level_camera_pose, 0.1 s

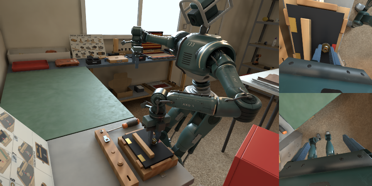R -7 322 1133, 0 100 0, -19 0 98, 110. L 100 506 600, -1 100 0, 90 0 44, 25. Base. Camera 1376, 3 43 90, 100 -7 0
R498581533500600500481500598110 L525626400499600500590500544025 B500500500

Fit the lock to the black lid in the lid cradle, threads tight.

L525626400499600500597501523000
